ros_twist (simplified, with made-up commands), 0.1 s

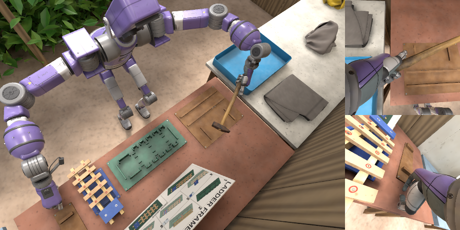R 500 -611 802, -3 -21 -98, 99 -16 0, 5, tips 17 32 106, 18 61 108, 6 44 74, -10 40 66. L 535 363 908, -44 -56 -70, -72 -25 65, 0, tips 64 -97 79, 22 -38 63, 5 -41 52, -12 -41 47. Base. Camera 781 -295 1770, -30 31 -90, 60 79 8

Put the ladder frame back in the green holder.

right_twist: {linear: {x: 0.045, y: -0.032, z: 0.079}, angular: {x: 0.27, y: -0.06, z: 0.17}}
right_gripper: {position: 0.005}
right_thumb: {thumb_x: 0.000, thumb_y: 0.000, thumb_z: 0.000}
right_index: {index_x: 0.000, index_y: 0.000, index_z: 0.000}
right_middle: {middle_x: 0.000, middle_y: 0.000, middle_z: 0.000}
right_ring: {ring_x: 0.000, ring_y: 0.000, ring_z: 0.000}
left_twist: {linear: {x: 0.000, y: 0.000, z: 0.000}, angular: {x: 0.00, y: 0.00, z: 0.00}}
left_gripper: {position: 0.000}
left_thumb: {thumb_x: 0.000, thumb_y: 0.000, thumb_z: 0.000}
left_index: {index_x: 0.000, index_y: 0.000, index_z: 0.000}
left_middle: {middle_x: 0.000, middle_y: 0.000, middle_z: 0.000}
left_ring: {ring_x: 0.000, ring_y: 0.000, ring_z: 0.000}
cmd_vel: {linear: {x: 0.000, y: 0.000}, angular: {z: 0.00}}
